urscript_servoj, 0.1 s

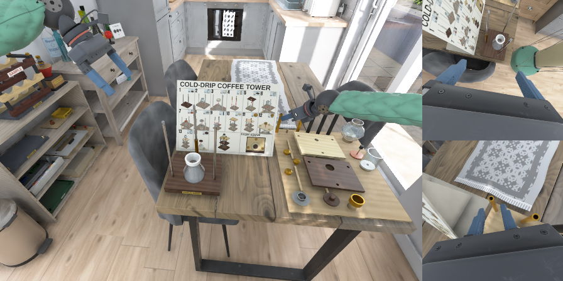R joints 94 66 -112 101 72 -28 21, 872 -414 119, 63 30 -71, 43 -90 0, 34. L joints 90 55 -76 105 118 -83 -49, 737 203 379, -10 -52 -85, -98 19 1, 110. Torso joints 639. Base. Camera 147 -9 646, 75 -7 -66, -9 -100 0
servoj([1.6431, 1.1470, -1.9586, 1.7678, 1.2644, -0.4841, 0.3617]) # right
rq_move(176) # right
servoj([1.5783, 0.9557, -1.3261, 1.8320, 2.0610, -1.4413, -0.8523]) # left
rq_move(0) # left
set_torso([0.639])
set_base([0.000, 0.000, 0.0000])

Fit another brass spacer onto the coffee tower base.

servoj([1.6397, 1.1415, -1.9578, 1.7615, 1.2651, -0.4819, 0.3622]) # right
set_base([0.000, 0.000, 0.0001])
